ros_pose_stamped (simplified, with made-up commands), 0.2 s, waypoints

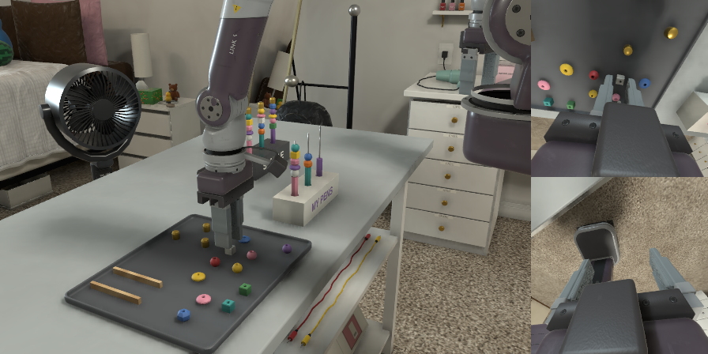R 313 -270 997, 0 0 -100, 0 -100 0, 94. L 428 350 818, -1 0 -100, 31 -95 0, 24. Base. Camera -163 826 1206, 68 -65 -35, -69 -72 -1
right_pose: {position: {x: 0.3132, y: -0.2699, z: 0.9972}, orientation: {x: -1.000, y: 0.000, z: 0.001, w: 0.000}}
right_gripper: {position: 0.0940}
left_pose: {position: {x: 0.4285, y: 0.3500, z: 0.8175}, orientation: {x: 0.987, y: 0.158, z: -0.004, w: 0.001}}
left_gripper: {position: 0.0236}
base: {forward: 0.0000, left: 0.0000, turn_left: 0.000}

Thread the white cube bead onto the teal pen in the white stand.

right_pose: {position: {x: 0.3133, y: -0.2698, z: 0.9971}, orientation: {x: -1.000, y: 0.000, z: 0.001, w: 0.000}}
left_pose: {position: {x: 0.4271, y: 0.3485, z: 0.7995}, orientation: {x: 0.988, y: 0.157, z: -0.003, w: 0.004}}
base: {forward: 0.0001, left: -0.0009, turn_left: -0.001}
